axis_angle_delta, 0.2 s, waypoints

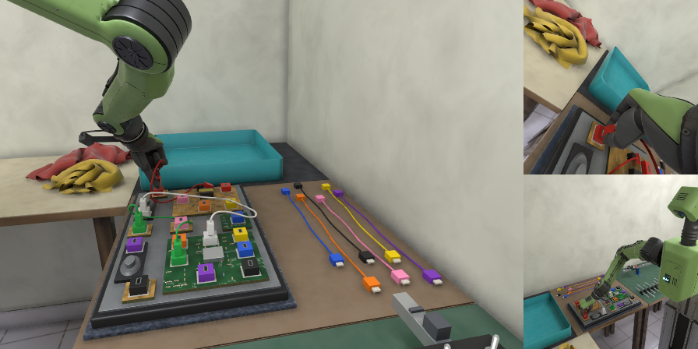R 329 -434 72, 2 -25 -97, 98 -18 6, 6, tips 13 32 125, 16 61 127, 6 45 62, -10 43 56. Base. Camera -525 -492 359, 92 -23 -32, -25 -97 -1

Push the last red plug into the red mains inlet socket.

position: -0.2 -0.3 -0.3; rotation: 0.64 0.03 0.77 3.7; gripper: 0.0; thumb: 0.4 2.0 -0.6; index: 0.3 -1.9 -0.7; middle: 0.0 0.0 0.1; ring: 0.0 0.0 0.0
base: 0.0 0.0 0.0
